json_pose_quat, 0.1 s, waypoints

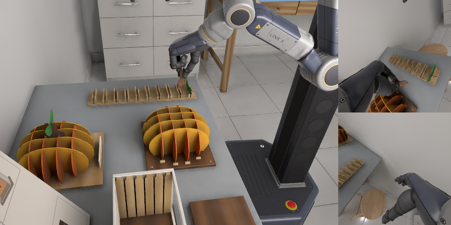R 500 -137 252, 0 0 -100, 100 0 0, 96, tips 15 -12 123, 21 106 124, 4 106 125, -13 107 122, -28 104 102. L 422 181 137, 5 -3 -100, -90 43 -6, 0, tips 15 -40 124, 17 -52 126, 6 -45 64, -10 -42 57, -22 -41 52. Base. Camera 530 898 539, -8 -80 -60, -100 8 3
{"right": {"position": [0.500, -0.137, 0.252], "rotation": [0.000, -0.707, -0.707, 0.001], "gripper": 0.096, "thumb": [0.015, -0.012, 0.123], "index": [0.021, 0.106, 0.124], "middle": [0.004, 0.106, 0.125], "ring": [-0.013, 0.107, 0.122], "little": [-0.028, 0.104, 0.102]}, "left": {"position": [0.422, 0.181, 0.137], "rotation": [0.014, -0.533, 0.846, -0.028], "gripper": 0.000, "thumb": [0.015, -0.040, 0.124], "index": [0.017, -0.052, 0.126], "middle": [0.006, -0.045, 0.064], "ring": [-0.010, -0.042, 0.057], "little": [-0.022, -0.041, 0.052]}, "base": [0.000, 0.000, 0.000]}

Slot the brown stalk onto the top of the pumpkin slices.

{"right": {"position": [0.501, -0.138, 0.252]}, "left": {"position": [0.431, 0.187, 0.148], "rotation": [0.017, -0.512, 0.858, -0.035], "gripper": 0.001, "thumb": [0.016, -0.046, 0.122], "index": [0.018, -0.046, 0.123], "middle": [0.006, -0.044, 0.065], "ring": [-0.010, -0.042, 0.058], "little": [-0.021, -0.041, 0.053]}}
